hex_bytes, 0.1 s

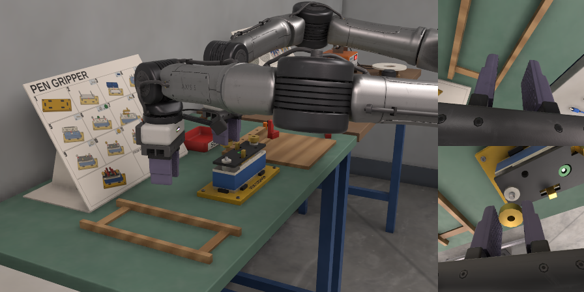R 14 378 1180, 0 100 0, 68 0 73, 27. L -101 379 962, 0 100 0, -22 0 -98, 31. Base. Camera 518, 0 32 95, 100 0 0

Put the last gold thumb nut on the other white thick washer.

8018018108017F5802CE7800800800800800800AC5800800800
